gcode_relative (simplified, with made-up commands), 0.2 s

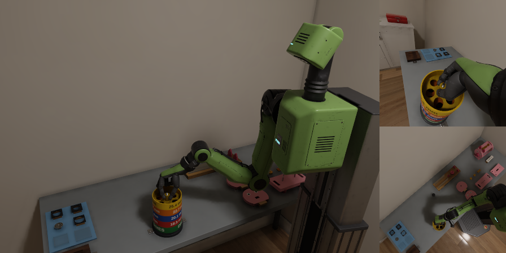R 487 -160 158, 18 31 -93, 88 -48 1, 11, tips 16 32 124, 24 55 125, 6 61 124, -10 43 56. Base. Camera 577 782 904, -17 -89 -43, -98 17 2

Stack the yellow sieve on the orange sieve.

G91 G1 X0.0 Y0.0 Z0.0 A0.0 B0.0 C0.0 S15.4
M100 (thumb) 0.0 -3.1 0.0
M100 (index) 0.3 2.4 -0.7
M100 (middle) 0.0 2.5 0.0
